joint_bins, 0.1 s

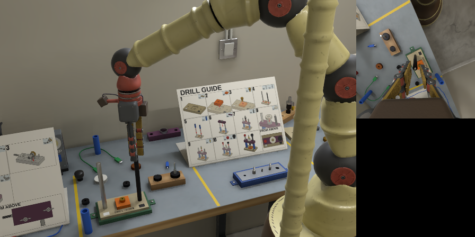R joints -50 7 25 87 0 61 168, 393 439 205, 0 0 -100, -88 47 0, 24. Torso joints 178. Base. Camera -503 656 765, 83 -33 -44, -39 -92 -3

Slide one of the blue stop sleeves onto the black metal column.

130 126 126 126 127 127 112 85 128 128 128 128
